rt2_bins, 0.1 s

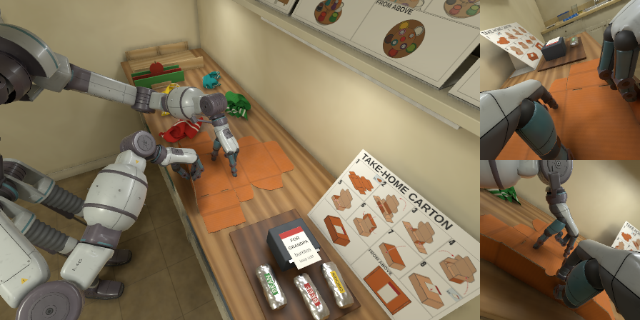R 611 -24 919, 12 3 -99, 95 28 12, 0, tips 22 49 152, 31 66 154, 6 67 153. L 742 61 880, -12 -11 -99, -67 75 0, 75, tips 22 7 153, 22 -121 155, 9 -56 79. Base. Camera 748 -696 1659, 5 71 -70, 100 -6 2

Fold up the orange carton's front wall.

0 128 128 128 128 128 128 255 128 128 128 128 128 128 128 128 128 128 128 128 128 128 128 98 128 131 128 128 125 127 128 129 131 128 128 128
